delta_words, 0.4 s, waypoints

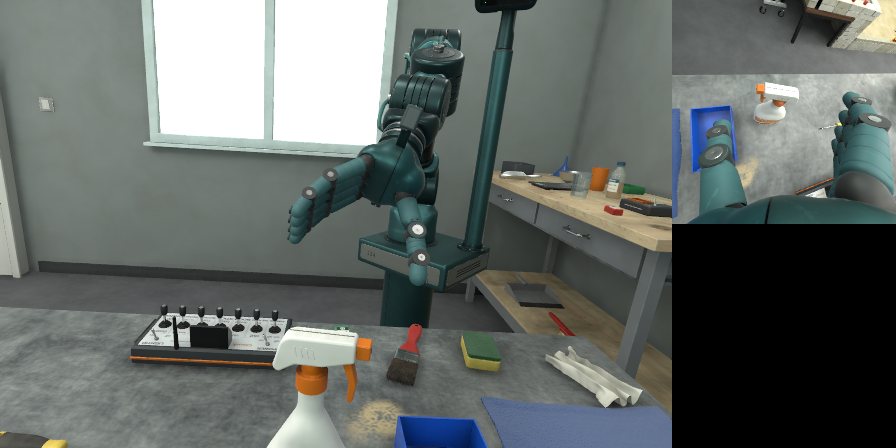R 34 140 428, -35 67 -65, -93 -31 18, 126, tips 0 -77 144, 35 74 146, 12 74 146, -12 74 147, -35 74 147. Camera 477, 2 26 96, 100 -6 0

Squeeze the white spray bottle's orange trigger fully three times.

done
